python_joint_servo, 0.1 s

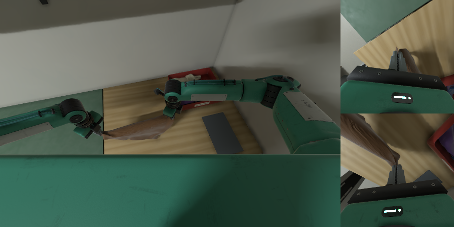R joints 66 21 -94 105 65 -84 22, 466 -10 188, 0 0 -100, 90 -44 0, 3. L joints 37 75 -69 128 61 -74 119, 372 354 188, -1 0 -100, 90 -44 0, 2. Torso joints 822. Base. Head 0 60. Camera 122 2 816, 50 0 -87, 0 -100 0
right.servo_j([1.152, 0.372, -1.641, 1.831, 1.131, -1.460, 0.383])
right.gripper.move(0.003)
left.servo_j([0.652, 1.306, -1.212, 2.227, 1.061, -1.293, 2.069])
left.gripper.move(0.002)
torso.move(0.822)
base.move(0.000, 0.000, 0.000)
head.move(-0.001, 1.046)

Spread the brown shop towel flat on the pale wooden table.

right.servo_j([1.145, 0.343, -1.648, 1.739, 1.130, -1.426, 0.330])
right.gripper.move(0.004)
left.servo_j([0.656, 1.265, -1.209, 2.147, 1.062, -1.282, 2.027])
left.gripper.move(0.000)
head.move(0.001, 1.046)
